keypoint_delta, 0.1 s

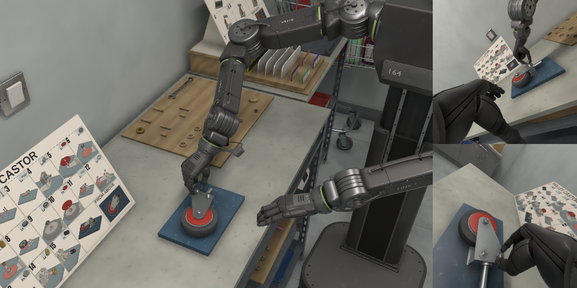R -53 867 925, 0 100 0, -79 0 -61, 7, tips 12 26 104, 13 52 105, 5 37 58, -9 35 52, -18 34 48. L 153 821 761, -29 96 3, 95 29 -11, 81, tips 13 10 103, 18 -89 104, 3 -90 105, -11 -90 102, -24 -88 86. Base. Camera 938, 0 61 79, 100 0 0

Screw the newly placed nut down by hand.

R499500500496499498504499504t491502500i508499500m500500500r500500499l500500500 L499500500 B500500500
